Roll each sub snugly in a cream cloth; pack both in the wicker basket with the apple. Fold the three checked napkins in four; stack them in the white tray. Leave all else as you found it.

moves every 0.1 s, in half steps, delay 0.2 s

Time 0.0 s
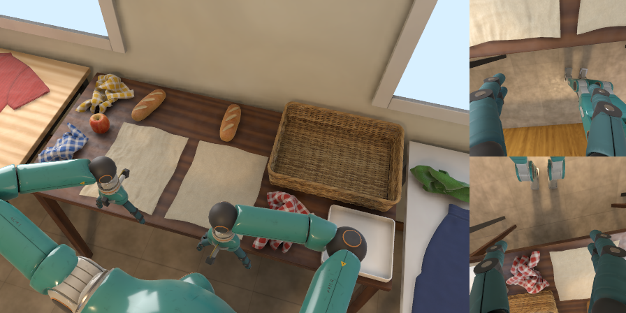C554 R496776363500600501409500542126t500425646i512574647m488574647e569723347 L414783400499600500591501459126t500575645i512426647m488426647e354700364

hold
E490500
E466500
E433500
E400500
E377501
E368501
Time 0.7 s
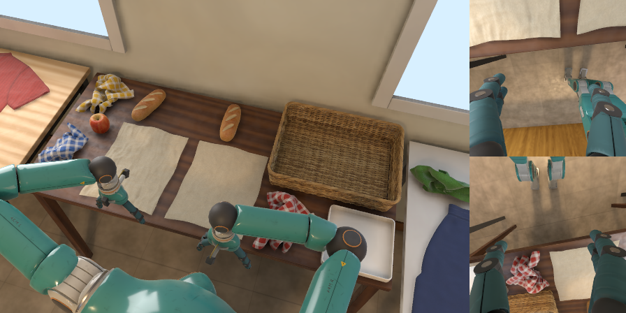C554 R496776363500600500409500542126t500425646i512574647m488574647e569723347 L414783400499600500591501459126t500575645i512426647m488426647e354700364

E376501
E399500
E435500
hold
hold
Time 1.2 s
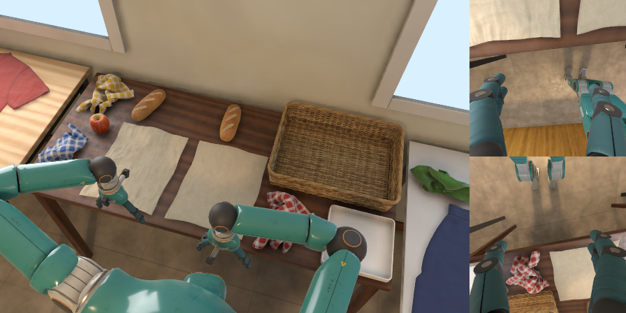C554 R496776363500600500409500542126t500425646i512574647m488574647e569723347 L414783400499600500591501459126t500575645i512426647m488426647e354700364

hold
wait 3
E499500
E487499
E461496
E427493
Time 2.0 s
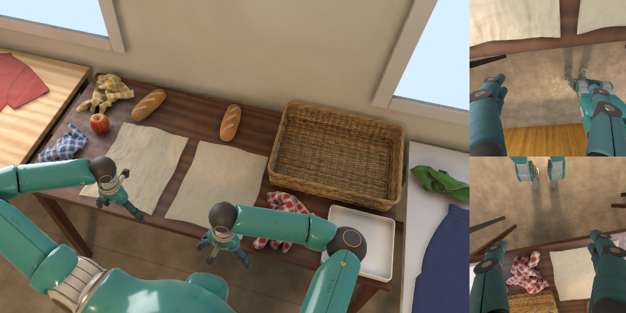C554 R496776363500600500409500542126t500425646i512574647m488574647e569723347 L414783400499600500591501459126t500575645i512426647m488426647e354700364

E395490
E373489
E363488
E369488
E389490
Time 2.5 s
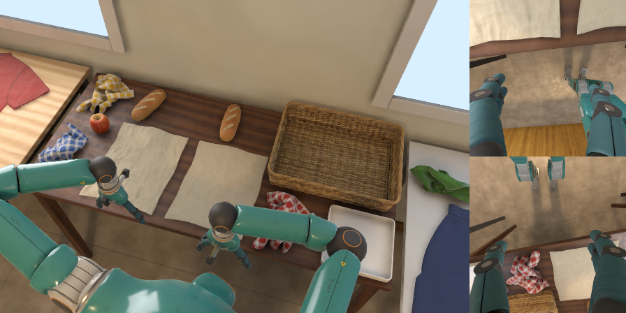C554 R496776363500600500409500542126t500425646i512574647m488574647e569723347 L414783400499600500591501459126t500575645i512426647m488426647e354700364

E421493
hold
hold
hold
hold
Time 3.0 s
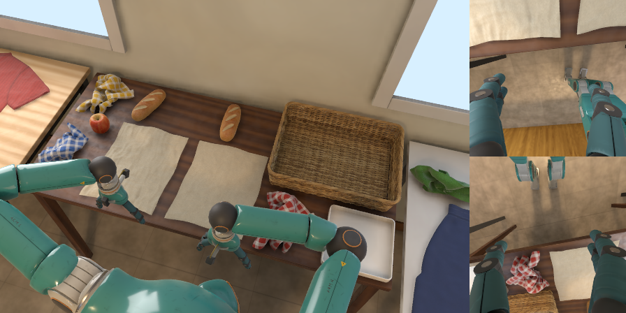C554 R496776363500600501409500542126t500425646i512574647m488574647e569723347 L414783400499600500591501459126t500575645i512426647m488426647e354700364

hold
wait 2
E507503
E528514
E560530
E594547
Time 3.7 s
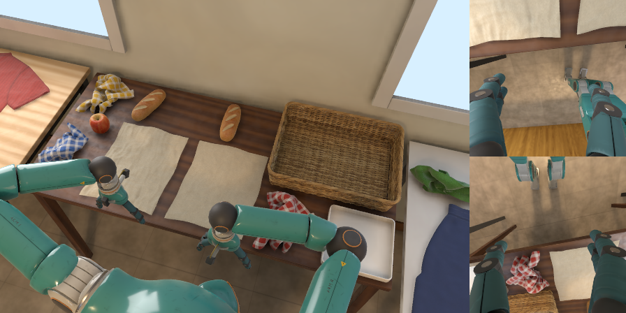C554 R496776363500600501409500542126t500425646i512574647m488574647e569723347 L414783400499600500591501459126t500575645i512426647m488426647e354700364

E620560
E631565
E626563
E606553
E572536
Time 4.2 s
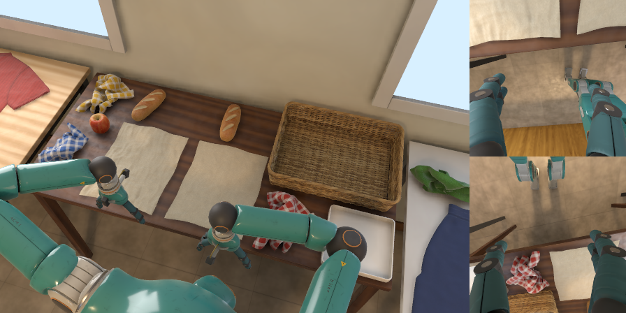C554 R496776363500600500409500542126t500425646i512574647m488574647e569723347 L414783400499600500591501459126t500575645i512426647m488426647e354700364

hold
hold
hold
hold
hold
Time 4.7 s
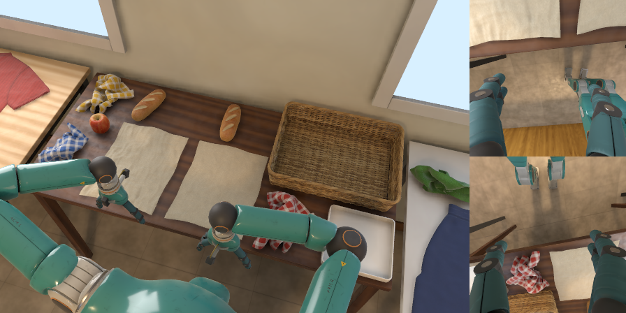C554 R496776363500600500409500542126t500425646i512574647m488574647e569723347 L414783400499600500591501459126t500575645i512426647m488426647e354700364

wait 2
B503502501
B512507505
B523514510
B534522514
B544528518
B550531521
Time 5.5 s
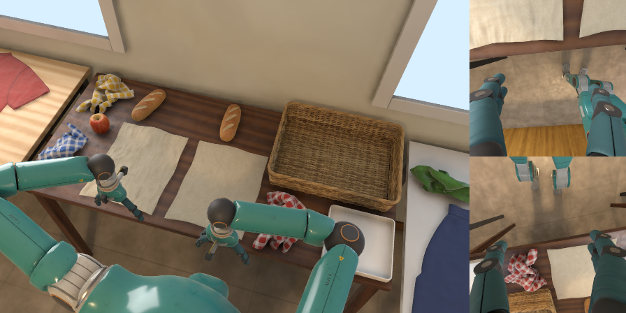C554 R495775366500600501409500541126t500425646i512574647m488574647e567723354 L413782402499600501592501460126t500575645i512426647m488426647e352700368

B553533522
B553534522
B551533521
B546529519
B538524516
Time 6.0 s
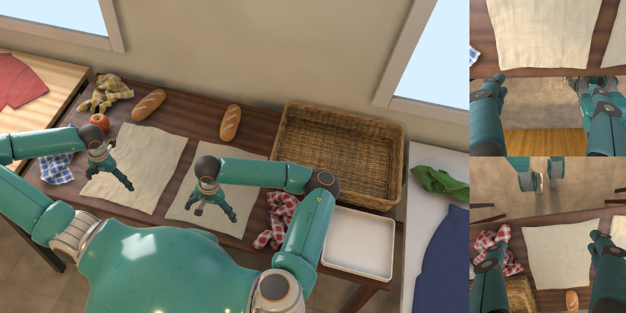C554 R484776401500600501406500534126t500425646i512574647m488574647e557723391 L399783431499600500594501467126t500575645i512426647m488426647e342700390

B528518513
B518511508
hold
hold
hold
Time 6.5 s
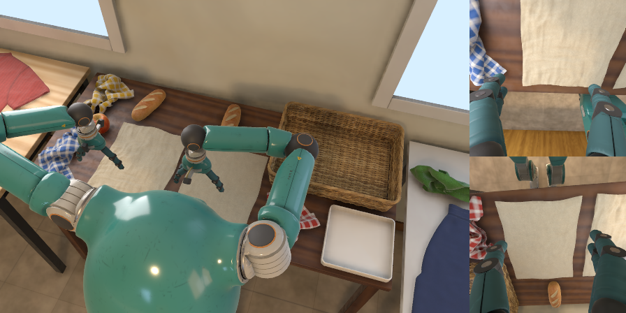C554 R474776424500600500404500529126t500425646i512574647m488574647e549723418 L388783449499600500596501472126t500575645i512426647m488426647e333700404

hold
hold
hold
hold
hold
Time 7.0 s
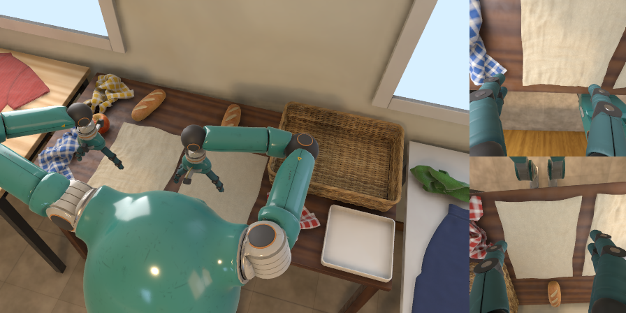C554 R474776424500600501404500529126t500425646i512574647m488574647e549723418 L388783448499600500596501472126t500575645i512426647m488426647e333700404

hold
hold
R509502496500508500500t500505500i500495500m500495500 L515500511502500500500t500495500i500505500m500505500
R522504489500516500500t500512500i500488500m500488500 L531500522504500499500t500488500i500512500m500512500
R535506483500524500500 L552500534506502499500t500488500i500512500m500512500
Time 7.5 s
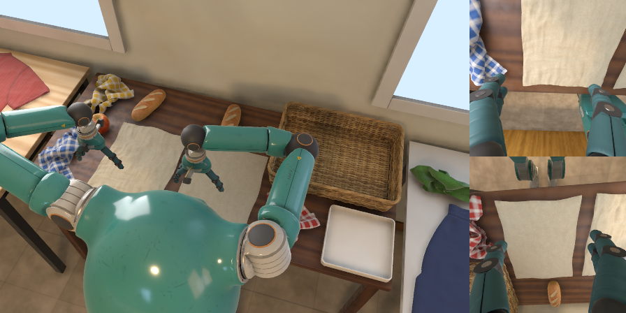C554 R474776424500600501404500529126t500425646i512574647m488574647e549723418 L388783449499600500596501472126t500575645i512426647m488426647e333700404

R545506479500530500500t500510499i500490499m500490499 L566498544508502498500t500495501i500501500m500501500
R547508478500534500500t500507499i500489499m500489499 L575498548508502498500t500488502i500508502m500508502
R545510479498534500500t500506500i500489500m500489500 L575498546508502498500t500501500i500502500m500502500
R542510477498534500500t500506500i500495500m500495500 L575498546508502498500t500501498
R540510478500534500500t500506500i500494500m500494500 L574498544510502498500t500503499i500499499m500499499
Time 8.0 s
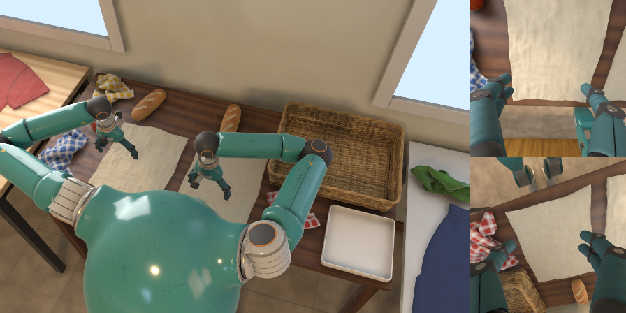C554 R485778419500600501415500553098t500441645i512556646m488556646e558725414 L404783459501600506596501471105t500560647i512438648m488438648e337727417

R539508480500534500500t500507500 L574500544510502498500t500486501i500509501m500509501
R535508481500534500500t500499500 L574500544508500498500t500499500i500500499m500500499
R531510482500536500500t500511501i500488500m500488500 L574500544508500498500t500493500i500506500m500506500
R529510484498536500500t500503500i500499500m500499500 L574500544510502498500t500507499i500496499m500496499
R525510485498534500500t500502500i500500501m500500501 L576500542510502498500
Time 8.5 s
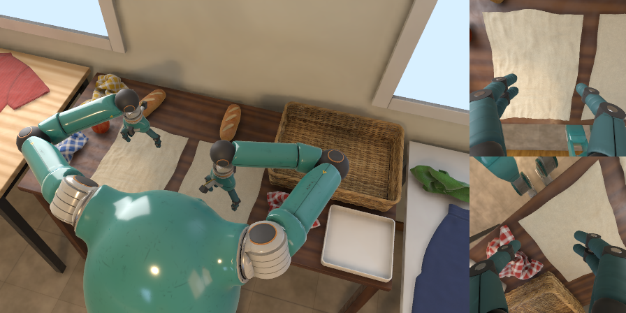C554 R495780413500600501436499577085t500447646i512549646m488549646e569727407 L424782472502599513596502471096t500556647i512443647m488443647e354739433

R522508485500534500500t500499499i500504500m500504500 L578500541510502498500t500505499
R520510486500532500500 L578502541510500498500
R518510488500530500500 L576502542509498496500
R516510487500530500500i500501500m500501500 L577504540509498496500i500499500m500499500
R516510487500530498500 L577508540511496496500
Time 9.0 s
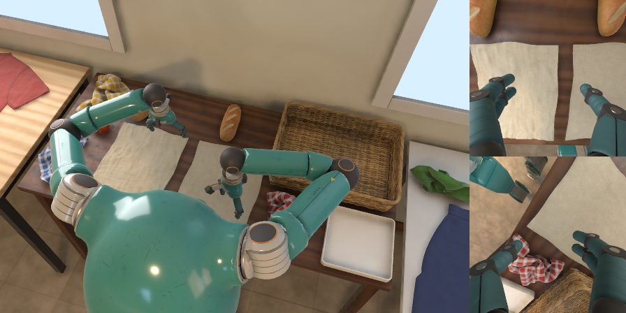C554 R502783409500600500463499593079t500451645i512547647m488547647e575729401 L444783483504598521595503470104t500561646i512440647m488440647e373743444

R516510487500528500500 L579512539511496496500
R514510489500528500500 L579514539511496496500
R512510489500530500500 L581516539511498496500
R510512490498530500500 L581518537511498494500e575512505
R508512490498528500500 L581520537509496494500
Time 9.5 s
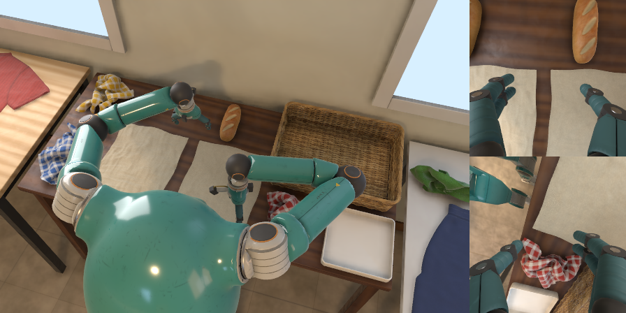C554 R506786406500600501490499600079t500451645i512548647m488548647e579731396 L466785495506595531596502473105t500561646i512440647m488440647e392745450

R508510490500528500500 L583522536511496496500
R506510491500530500500 L583524536511496496500
R504512491500528500500 L580524535511498496500
R503510493500522500500 L565518528509498496500
R501506496500516500500 L547514519505498497500
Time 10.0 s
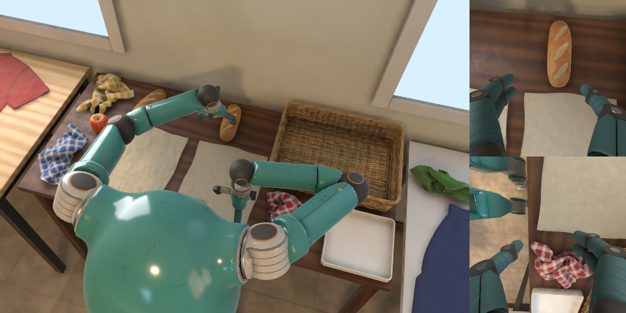C554 R508788404500600500515500599079t500451645i512548647m488548647e582734393 L485791504509592538597501476105t500561646i512440647m488440647e413746451

R500502498500510500500 L524508509
L509502504502500500500
hold
hold
L500508508502500500500t500495500i500504500m500504500
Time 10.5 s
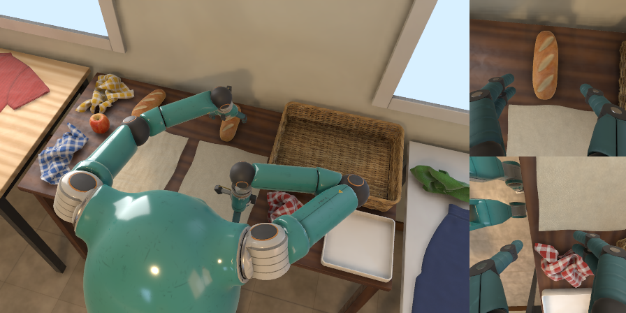C554 R508790403500600500528500596079t500451645i512548647m488548647e582735392 L496794509510590542597500477105t500561646i512440647m488440647e425745449

L500518520504500499500
L504530528504500497500i500504500m500504500
L505538534505500497500t500497500i500504500m500504500
L505544534506500499500
L504546532t500496501i500505501m500505501
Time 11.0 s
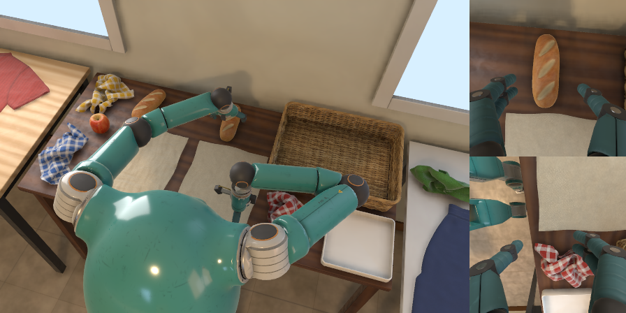C554 R508790403500600500528500596079t500451645i512548647m488548647e582735392 L497798513511589545597500478097t500557645i512443647m488443647e426746449

L506546529504500499500t500499500i500501500m500501500
L507546525t500496500i500504500m500504500
L506540517t500489500i500510500m500510500
L502530512t500501500i500499500m500499500
Lt500504500
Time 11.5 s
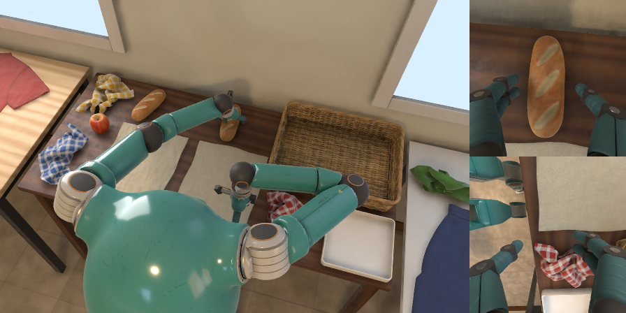C554 R508790403500600500528500596079t500451645i512548647m488548647e582735392 L498811521511588547597500478088t500553646i512448647m488448647e436747445

L500504500
L500500500
hold
hold
Lt500493500i500503500m500503500
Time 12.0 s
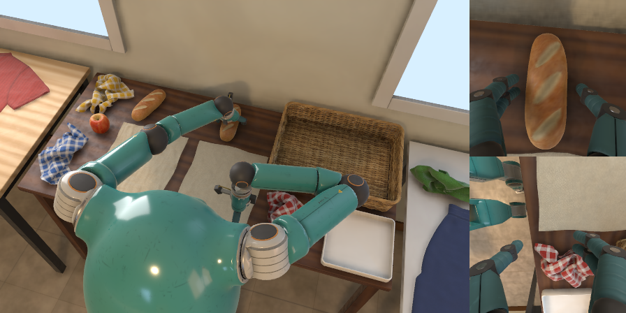C554 R508790403500600500528500596079t500451645i512548647m488548647e582735392 L498814522511587547597500478091t500555646i512447647m488447647e440747443

hold
Li500504500m500504500
Lt500498500i500504500m500504500
Li500504500m500504500
Li500504500m500504500
Lt500498500i500504500m500504500
Li500504500m500504500
Lt500497500i500504500m500504500
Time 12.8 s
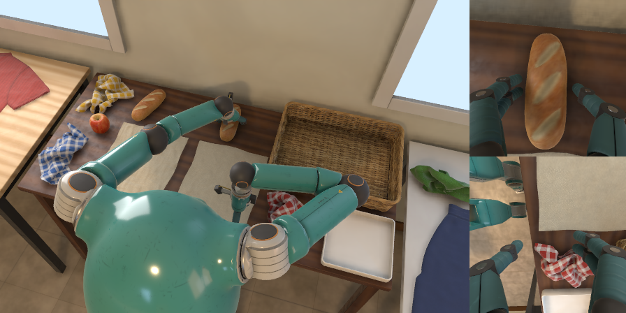C554 R508790403500600500528500596079t500451645i512548647m488548647e582735392 L498814522511587547597500478078t500548646i512453647m488453647e440747443

Lt500497500i500504500m500504500
Lt500497500i500504500m500504500
Lt500497500i500505500m500505500
Lt500496500i500505500m500505500
Lt500496500i500505500m500505500
Lt500496500i500505500m500505500
Lt500495500i500505500m500505500
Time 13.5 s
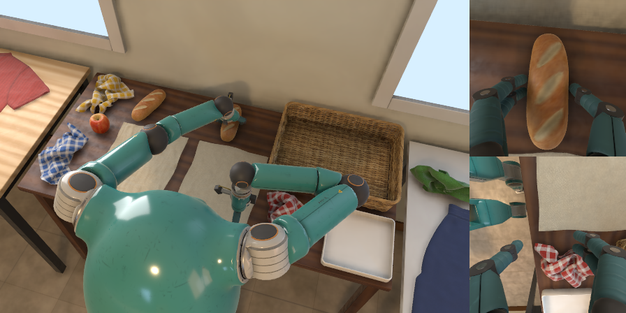C554 R508790403500600500528500596079t500451645i512548647m488548647e582735392 L498814522511587547597500478066t500543646i512461647m488460647e440747443

Lt500500499i500505500m500500499
Li500506500
Lt500501500i500506500
Lt500499500i500501499
Lt500495500i500502499m500503500
